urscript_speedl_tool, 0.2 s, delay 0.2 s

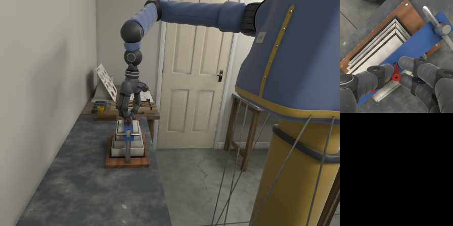R -153 353 939, -2 100 -2, -56 -3 -83, 7, tips 0 -16 176, 15 13 177, -15 14 178. Camera 551, 3 33 94, 100 -9 0

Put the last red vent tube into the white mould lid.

speedl(in_tool([-0.001, 0.001, 0.007, 0.00, 0.00, 0.00]), a=5)
rq_move(248)
set_thumb([0.000, 0.000, 0.000])
set_index([0.000, 0.000, 0.000])
set_middle([0.000, 0.000, 0.000])
